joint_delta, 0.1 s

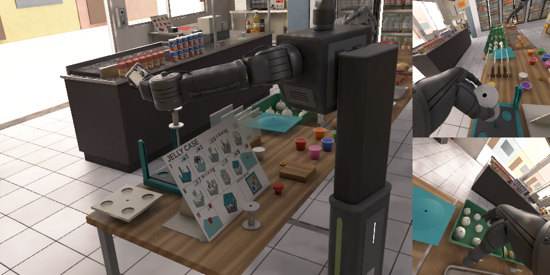R joints -66 115 38 55 134 -38 -29, 571 -581 293, -1 0 -100, 100 0 -1, 81, tips 13 -10 103, 18 89 104, 3 90 105, -11 90 102, -24 88 86. L joints 74 64 -75 83 123 -67 -26, 520 276 313, -32 -33 -89, -71 70 -1, 36, tips 12 -7 104, 13 -72 105, 5 -38 53, -9 -36 47, -18 -35 43. Torso joints 849. Base. Camera -721 1066 763, 74 -56 -37, -62 -78 -8

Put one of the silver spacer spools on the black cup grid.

Rt500500500 L478497498493500516481485t500490499i501511500m500500500r500500500l500500500 B500500500
